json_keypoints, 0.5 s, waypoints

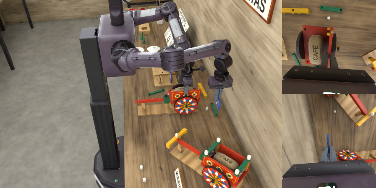R 541 -301 256, 0 0 -100, -100 -1 0, 5. L 413 -130 174, 1 1 -100, 0 -100 -1, 7. Base. Camera 120 -1361 1153, 2 78 -62, 100 -7 -5
{"right": {"points": [541.0, -301.3, 375.8, 553.4, -300.9, 255.8, 528.7, -301.1, 255.8]}, "left": {"points": [412.4, -130.5, 293.5, 413.2, -143.2, 173.5, 413.1, -116.3, 173.6]}, "base": [0.0, 0.0, 0.000]}

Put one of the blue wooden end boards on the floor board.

{"right": {"points": [541.1, -301.3, 375.8, 551.0, -300.9, 255.8, 531.0, -301.1, 255.8]}, "left": {"points": [412.6, -130.6, 285.4, 413.4, -140.2, 165.3, 413.3, -119.7, 165.4]}, "base": [-0.1, 0.1, 0.000]}
